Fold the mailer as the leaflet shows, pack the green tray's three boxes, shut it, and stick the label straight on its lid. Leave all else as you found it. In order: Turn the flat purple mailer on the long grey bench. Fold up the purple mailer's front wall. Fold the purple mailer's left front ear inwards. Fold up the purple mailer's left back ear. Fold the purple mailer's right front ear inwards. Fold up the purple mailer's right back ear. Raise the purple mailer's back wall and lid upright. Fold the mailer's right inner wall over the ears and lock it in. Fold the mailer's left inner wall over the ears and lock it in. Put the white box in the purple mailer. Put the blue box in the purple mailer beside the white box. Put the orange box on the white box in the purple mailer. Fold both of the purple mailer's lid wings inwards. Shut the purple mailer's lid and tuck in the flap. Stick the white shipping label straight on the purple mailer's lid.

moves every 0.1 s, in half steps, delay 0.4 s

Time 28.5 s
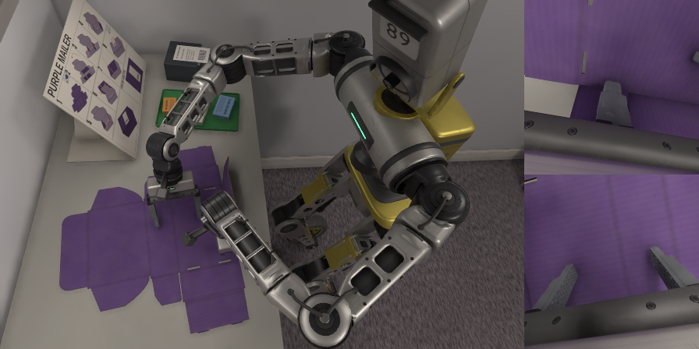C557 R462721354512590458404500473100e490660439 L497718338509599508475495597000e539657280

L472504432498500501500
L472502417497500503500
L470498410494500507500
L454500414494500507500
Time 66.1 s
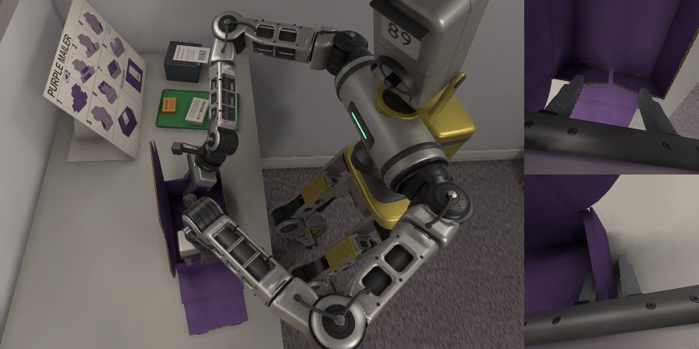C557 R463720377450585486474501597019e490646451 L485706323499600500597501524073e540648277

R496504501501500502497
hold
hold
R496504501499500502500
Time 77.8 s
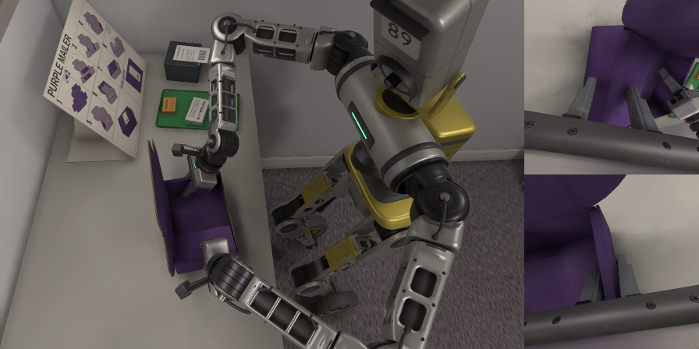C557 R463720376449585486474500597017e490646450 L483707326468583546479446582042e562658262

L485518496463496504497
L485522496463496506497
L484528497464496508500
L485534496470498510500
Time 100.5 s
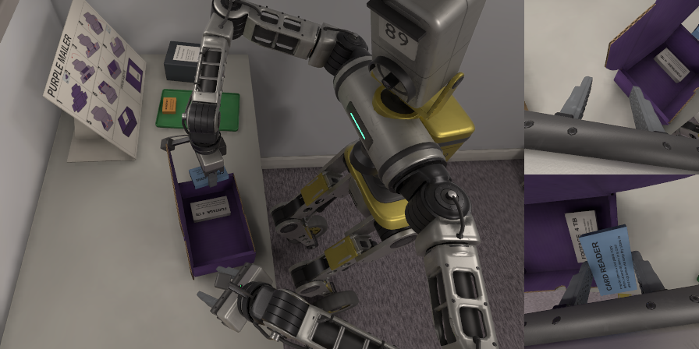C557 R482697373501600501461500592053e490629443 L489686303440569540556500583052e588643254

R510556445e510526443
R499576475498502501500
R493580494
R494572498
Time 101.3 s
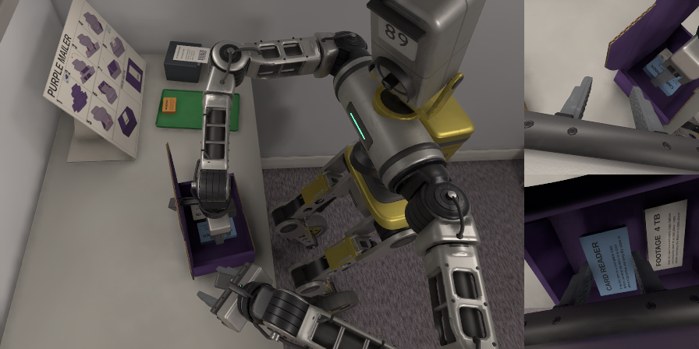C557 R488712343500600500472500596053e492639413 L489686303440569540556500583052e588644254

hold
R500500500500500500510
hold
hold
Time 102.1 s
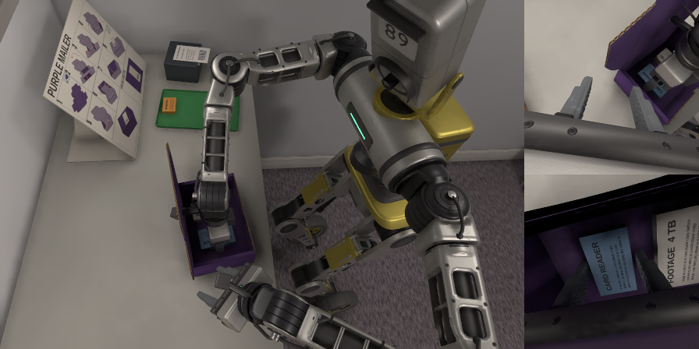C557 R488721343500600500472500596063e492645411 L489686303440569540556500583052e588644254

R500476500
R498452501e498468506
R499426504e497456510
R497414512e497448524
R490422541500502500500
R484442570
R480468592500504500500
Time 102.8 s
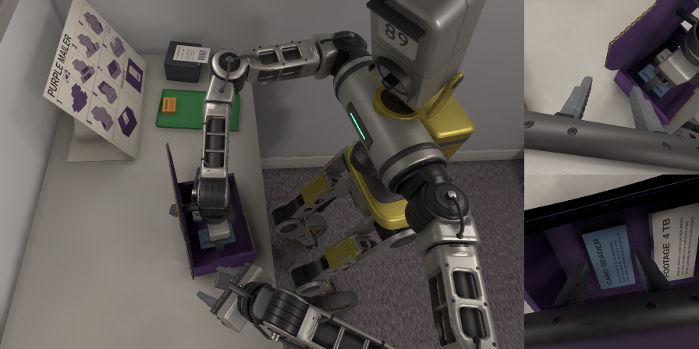C557 R488716343500600500472500596063e492641412 L489686303440569540556500583052e588643254

R479490602500504500500
R477500608500504500500e500492600
R477502608502504499500e508492602
R478500606502504499500e514496596
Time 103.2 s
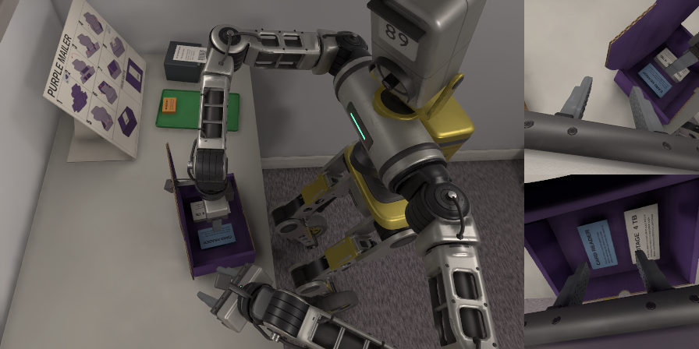C557 R486700351500600500473500596063e490632422 L489686303440569540556500583052e588643254

R476502605500504500500e520504595
R469502606500504500500e527504593
R464504604502504501504e530506584
R459508599502506499500e531510573
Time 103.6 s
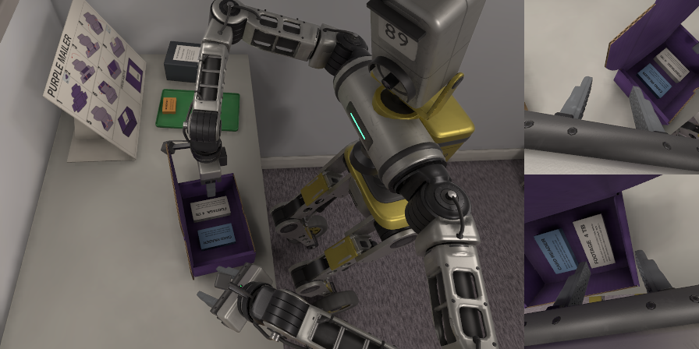C557 R481699373500600500476500597063e490630444 L489686303440569540556500583052e588643254

R453510597501506498503e531512565
R448514595500506500500e531510557
R446514595502506501503
R446512593502508501500
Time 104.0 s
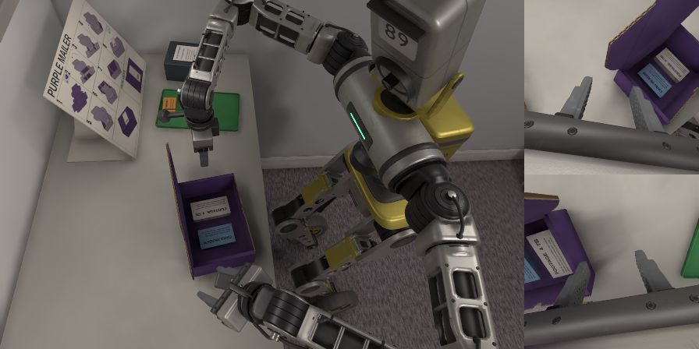C557 R475699396500600500479500598067e495631464 L489686303440569540556500583052e588644254

R446512595500508500500
R446514595500506500500
R446512593502506501506
R446512593502506501500e511508513
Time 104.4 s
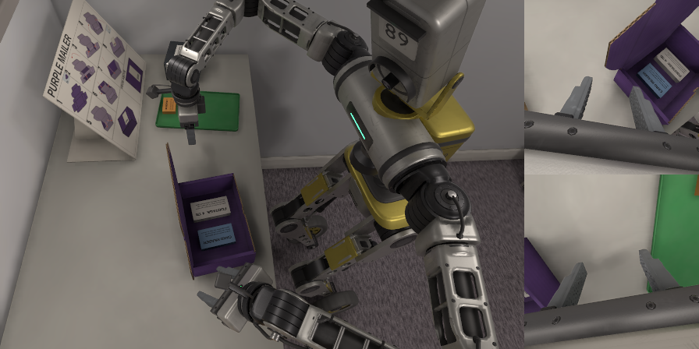C557 R464702417500600500483500599073e502633477 L489686303440569540556500583052e588644254

R447512591499506502500e506504508
R452512580499506502500
R463510564502506501500
R479504536
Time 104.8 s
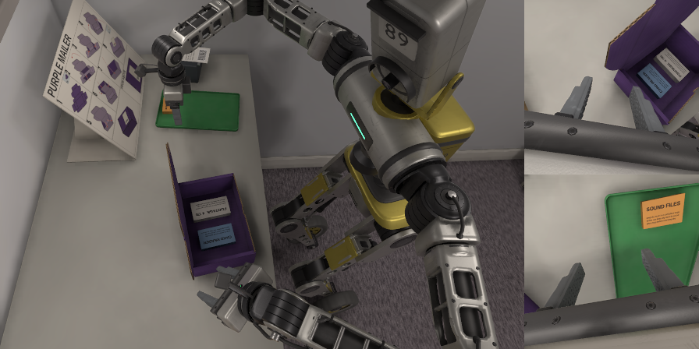C557 R452704437501600500489500599079e506637483 L489686303440569540556500583052e588644254

R492500512
hold
hold
R501520498499500502497
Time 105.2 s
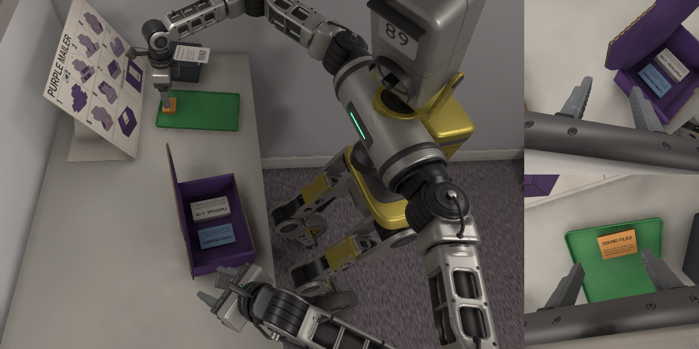C557 R442707454501600500493500600079e507638484 L489686303440569540556500583052e588643254

R501540498499500502496
R502550501
R502548501
R502542499
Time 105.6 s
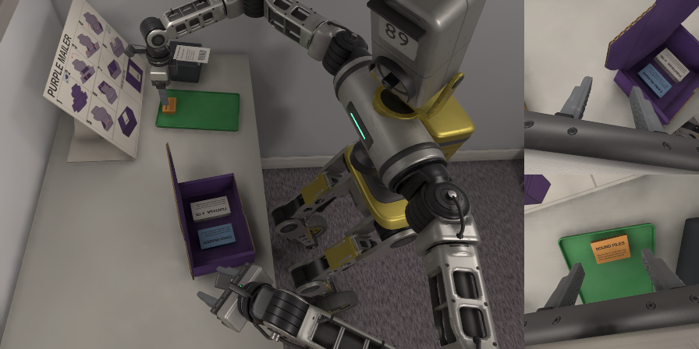C557 R441707456500600500493500600077e506638483 L489686303440569540556500583052e588643254

R501534498
R498518499
R498506499
R500500500
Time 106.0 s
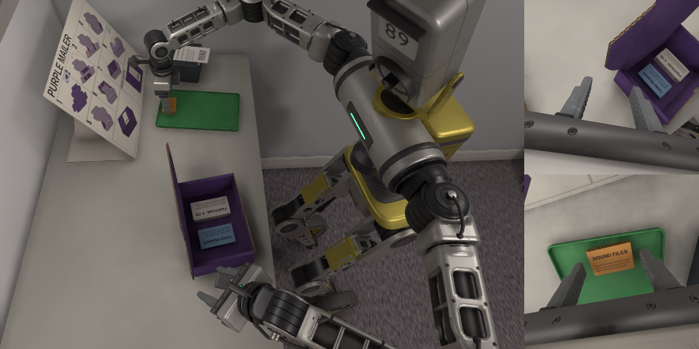C557 R442717456500600500493500600075e506642483 L489686303440569540556500583052e588643254

R502500501500500500497
hold
R500500500500500500497
hold
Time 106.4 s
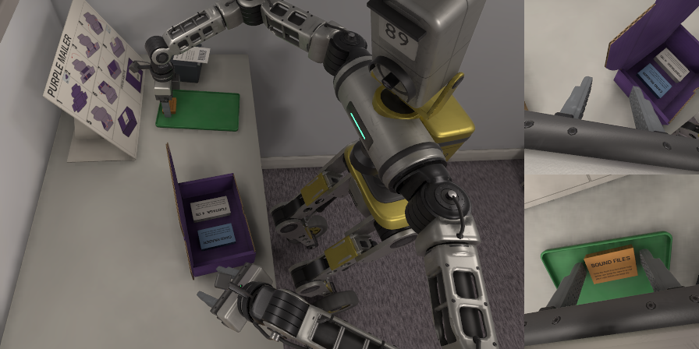C557 R442721455500600500493500600075e505644482 L489686303440569540556500583052e588643254

R500500500500500500497
hold
R500500500500500500497
hold
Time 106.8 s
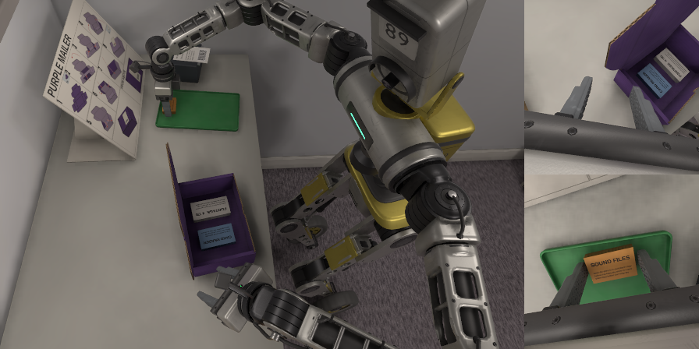C557 R442721455500600500493500600069e505644482 L489686303440569540556500583052e588643254

R500500500500500500497
hold
R500500500500500500497
hold
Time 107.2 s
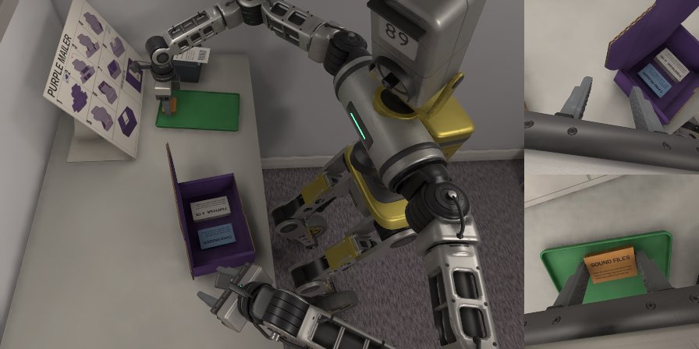C557 R442721455500600500493500600063e505644482 L489686303440569540556500583052e588643254

hold
R500500500500500500496
R500500500500500500509
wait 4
R500478500500498500500
R501456496e505478506 Le501500498
R510440480500498500500e510472509
R524442459500496500500e508476509
R538456434500494500500e503480503
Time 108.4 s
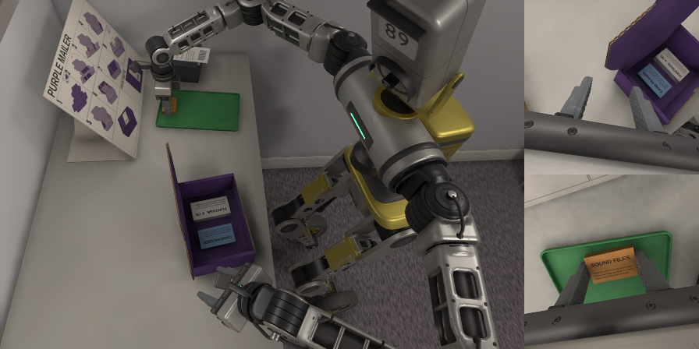C557 R442721455500600500493500600060e505644482 L489686303440569540556500583052e588643254

R549470416500492500500e499484498
R554478407501492498500e493486490
R554480405499494498500
R554482405498494499500
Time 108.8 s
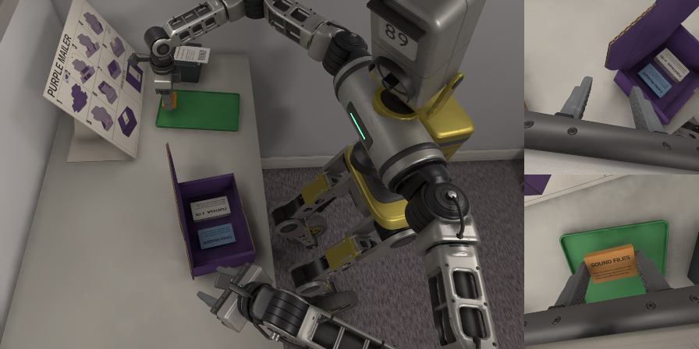C557 R444710451499600500491500600060e507639484 L489686303440569540556500583052e588643254

R552480405498492499500
R552480407500492500500
R552480407500494500500e473480457
R554480407500494500500e472480452
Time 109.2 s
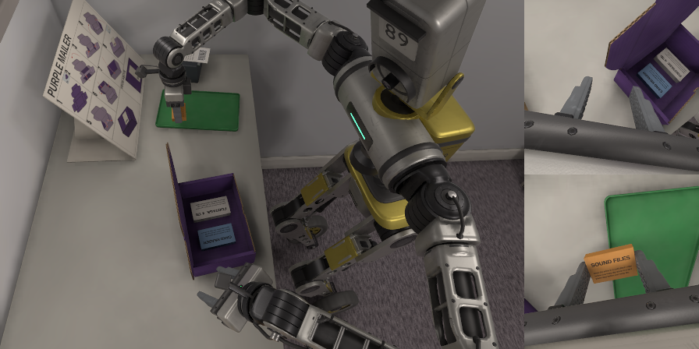C557 R455705432500600500486500599060e506636482 L489686303440569540556500583052e588644254

R552482407499492498500e470482444
R547486403499494498500e468484430
R540490399500494500500
R534494395
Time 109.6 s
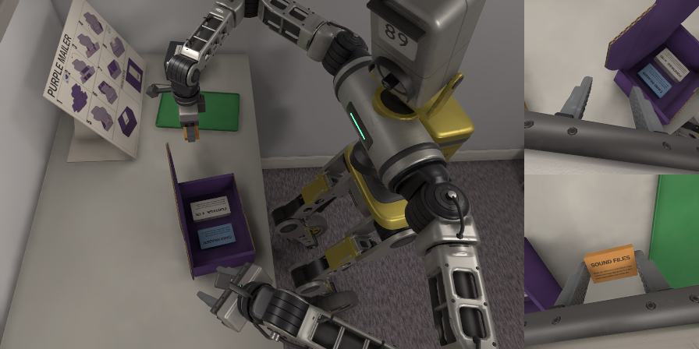C557 R467700412499600500481500598060e501633475 L489686303440569540556500583052e588643254

R527500393498496499500
R524504395498496499500
R523512400e487502407
R514536423499498502500e492516421
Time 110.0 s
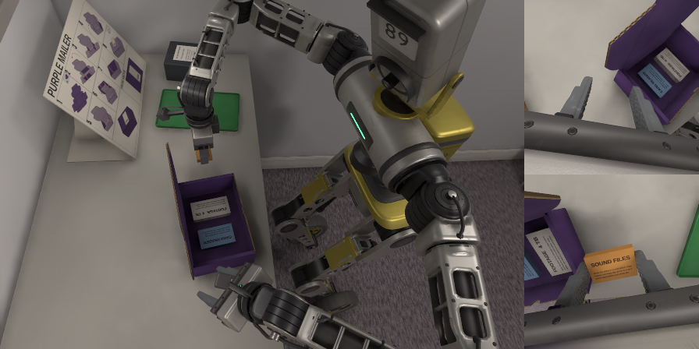C557 R477697391500600500476499597060e494629460 L489686303440569540556500583052e588643254

R504564449e495530446
R496576476498498499500e496540472
R494572492e497538482
R496556499
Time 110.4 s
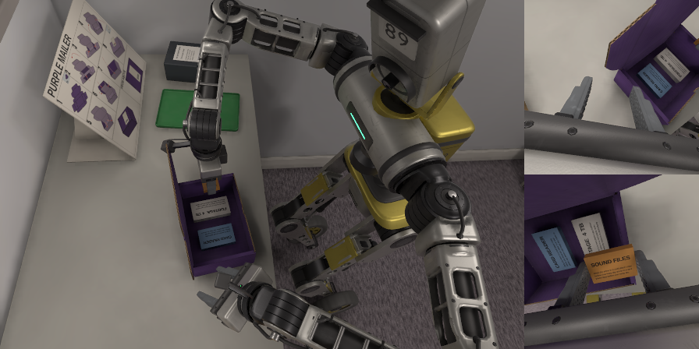C557 R483698369500600500474500596060e490630439 L489686303440569540556500583052e588643254

R500536500
R499518502
hold
hold
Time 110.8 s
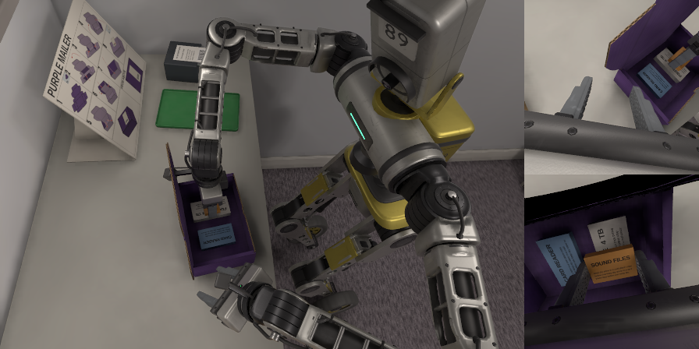C557 R483712362500600500473500596060e489637431 L489686303440569540556500583052e588643254

hold
hold
hold
hold
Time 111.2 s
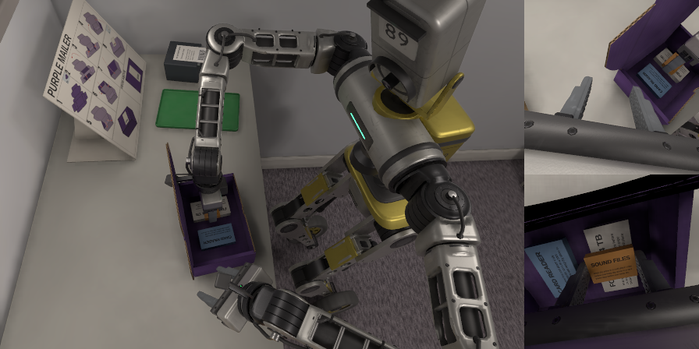C557 R483717362500600500473500596060e488640430 L489686303440569540556500583052e588643254

hold
R499500502500500500511 L496502501
L494502500
L496502501499502498500
R500494500
R500476500 L498498499500500500500
R500452500
R497428503499496502500 L500500500
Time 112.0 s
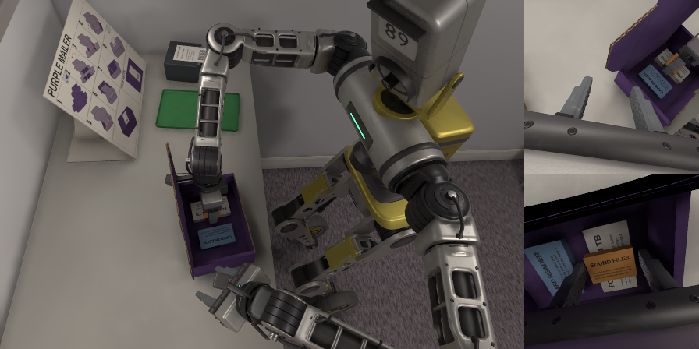C557 R482717362500600500473500596071e488640431 L488687303440569540556500583052e588643254

R493416508496492505497
R489430518490484512500
R482452526484478518500e508470560
R478472531482474520500e511478572
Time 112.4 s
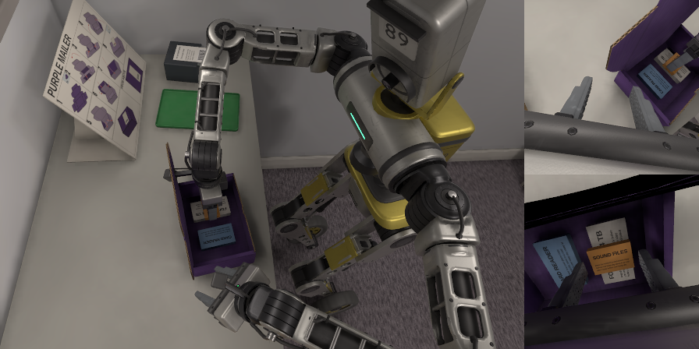C557 R482710362500600500472500596071e489638432 L488686303440569540556500583052e587643254

R478482533482472520496e512492572
R478486533484472520500
R478486533484474520497
R478486531482474520500
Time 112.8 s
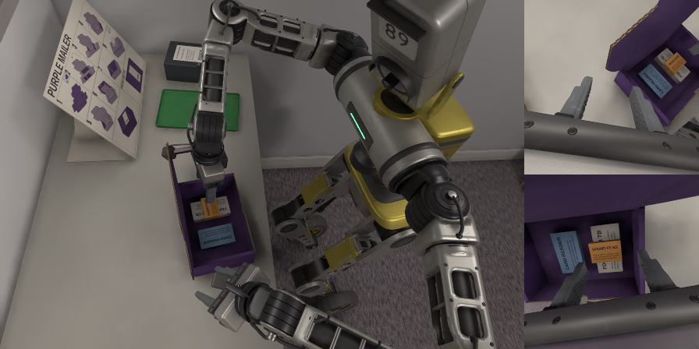C557 R479697367490599490460505591068e490630441 L488687304440569540556500583052e587643254

R478488531482474520500
R478488533484474520500
R476486533484474520496
R477486531481472522500
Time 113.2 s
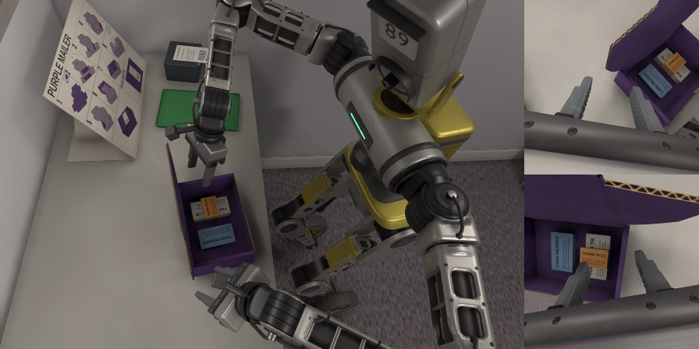C557 R475694374479594474441509580061e493629457 L488687303440569541556500583052e587643254

R478486531481472522497
R478486531482474520500
R478486531484474520500
R477488531484474520500
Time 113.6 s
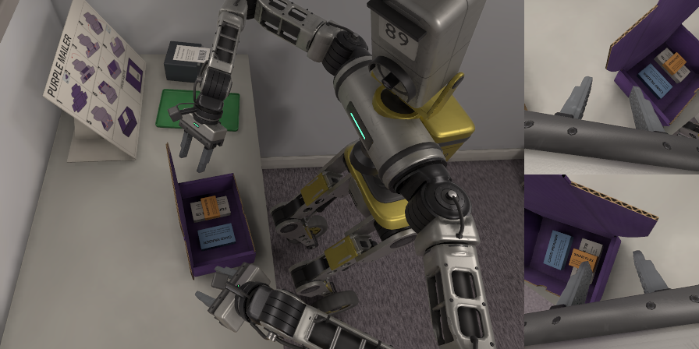C557 R470691380472586458425508566057e499633472 L488687303440569541556500583052e587643254

R480490527484476518500
R489492518490486512500
R496496507497494503497
hold
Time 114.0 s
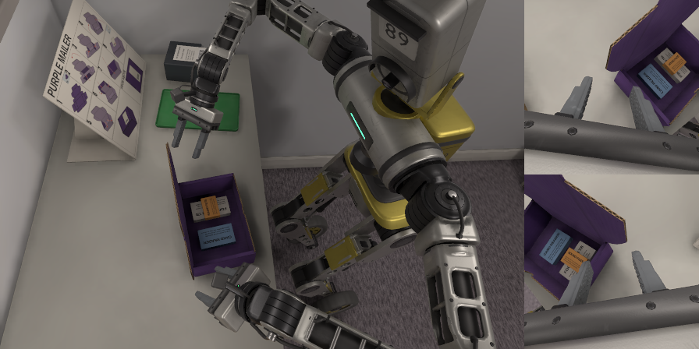C557 R465688387469575441413503549054e508637485 L488687303440569540556500583052e587643254

hold
hold
hold
hold
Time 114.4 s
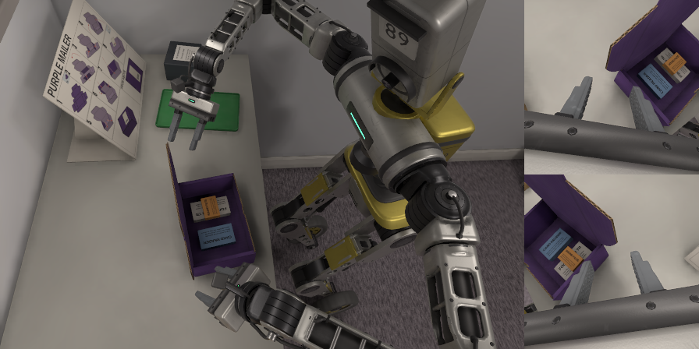C557 R463686390471569434409500540051e513640490 L488687303440569540556500583052e587643254

hold
R501500498
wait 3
R491500481500500500497 L482500511500500500497
R482502461 L464500523500500500496
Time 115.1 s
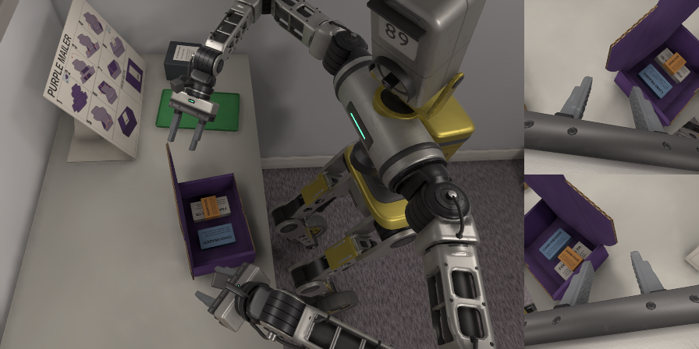C557 R463686390471569434409500540051e513640490 L488687304440569540556500583052e587643254

R475502449500500500496e460486457 L452500530500500500497
R477500450500502500500e461490455 L456500531500498500500e445494509
R493498460502510499496e471488463 L475500530498490499496
R512502474505518497500e482488476 L496500528497482497500
R523500484507526498496 L511500526498474493496
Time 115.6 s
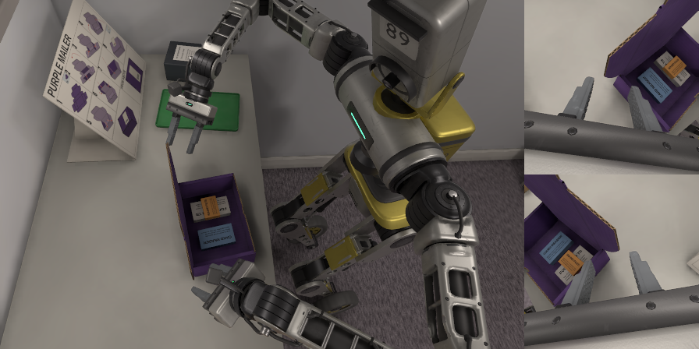C557 R461687386471569434409500540048e509639486 L484687306441569541556500583048e583643254

R526498489507532496500 L515498521498468493500
R524502490508536494496 L515502521496464491496
R520500489506536493500 L511500520496464491500
R516498488506532495496 L507498519498468493496
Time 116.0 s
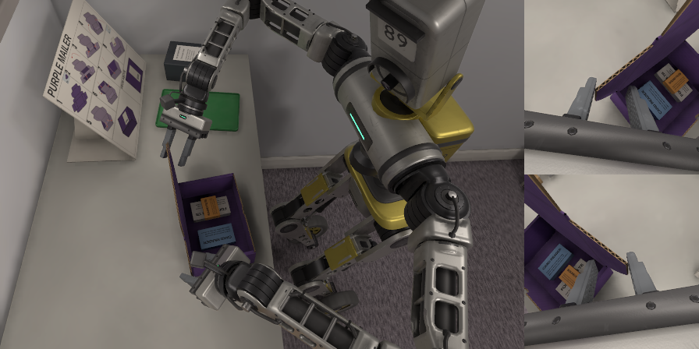C557 R459687378467571437411500546041e503637479 L478687312439571536550500586041e574643256

R513498489505526497500 L506498516500474494500
R509500492502516499496 L503498511499484496496
R503500497501506498500
R500502500501500498496 L499500502500500500496
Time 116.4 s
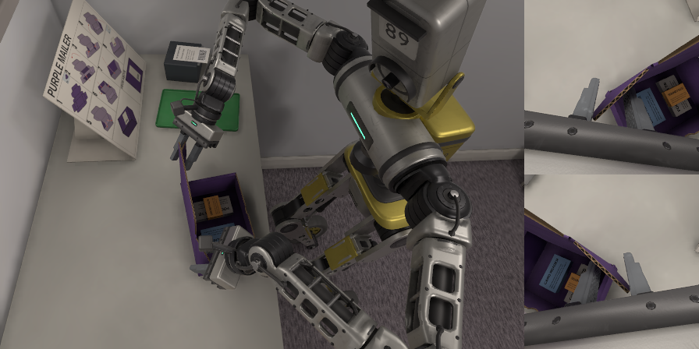C557 R464687376456575451426500567033e499635473 L481687316437575518527500596034e569641258

R500500500
R500500500500500500496 L500502500500500500496
hold
R500500500500500500496 L500500500500498500496
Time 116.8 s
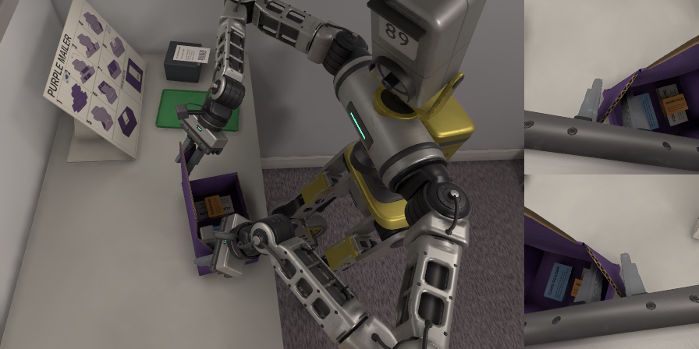C557 R466687374451577458435500576026e497634469 L482686318437577510515500599026e565640259

R499500502500500500504 L502500499500500500503
R501500517 L510502486e519494491
R508500531500502500518 L524502476500500500518
R515500550 L539500465
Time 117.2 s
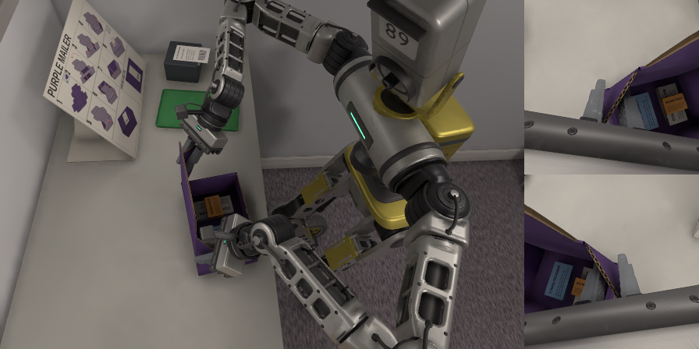C557 R466687374452577458434500575018e497634469 L482686318437577510516500599019e565640259

R524500553 L549500468
R527500545 L546500476
R525502530e523496529 L537500488
R515502515 L520500495
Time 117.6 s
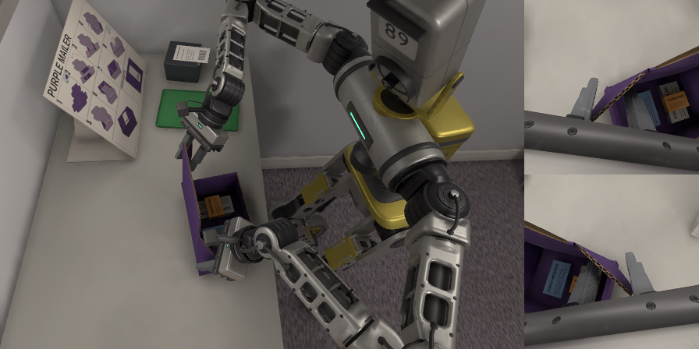C557 R467687377452577458434500575040e499635472 L484687316437577510516500599040e568640258

R505500504
hold
hold
R498500522500500500496 L510500480500498500496
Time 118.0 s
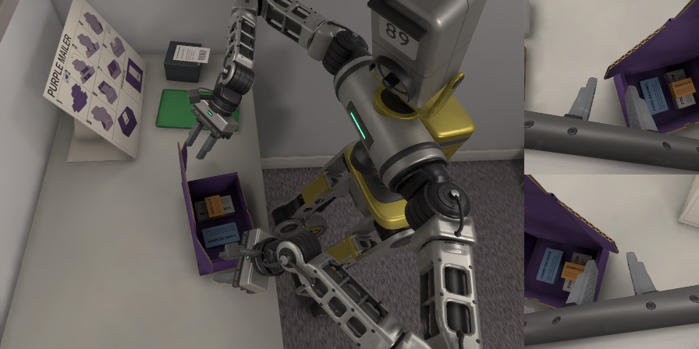C557 R472687387452577458435500576040e505635481 L494687311437577510516500599040e579641255

R491500539500498500500 L515500463
R471498529499496502496 L491500460500502500496
R448500506499494502500 L459500467500506500500
R440502485500494500496 L440502483500506500496
